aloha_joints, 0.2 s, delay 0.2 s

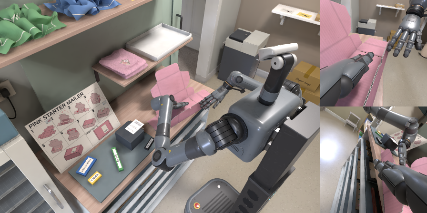R joints -11 47 -6 134 77 -74 -44, 388 -184 893, 3 12 -99, 22 97 12, 28, tips 58 103 74, 33 142 96, 6 153 102, -22 141 100. L joints 26 39 -35 106 86 -74 5, 449 35 890, -59 -28 -76, -56 82 14, 28, tips 58 -103 74, 33 -143 96, 6 -153 102, -22 -145 95. Torso joints 682. Base. Camera -210 750 1933, 55 -44 -71, -62 -78 0
[0.458, 0.679, -0.605, 1.849, 1.499, -1.298, 0.088, 0.29, 0.058, -0.103, 0.074, 0.033, -0.143, 0.096, 0.006, -0.153, 0.102, -0.022, -0.145, 0.095, -0.184, 0.826, -0.109, 2.339, 1.348, -1.291, -0.775, 0.29, 0.058, 0.103, 0.074, 0.033, 0.142, 0.096, 0.006, 0.153, 0.102, -0.022, 0.141, 0.100, 0.682, 0.000, 0.000, 0.000]

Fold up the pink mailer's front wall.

[0.483, 0.696, -0.598, 1.875, 1.514, -1.349, 0.173, 0.29, 0.058, -0.104, 0.074, 0.033, -0.143, 0.096, 0.006, -0.153, 0.102, -0.020, -0.129, 0.111, -0.387, 0.828, 0.089, 2.443, 1.465, -1.289, -0.778, 0.29, 0.058, 0.103, 0.075, 0.033, 0.143, 0.096, 0.006, 0.153, 0.102, -0.021, 0.144, 0.097, 0.682, 0.000, 0.000, -0.001]
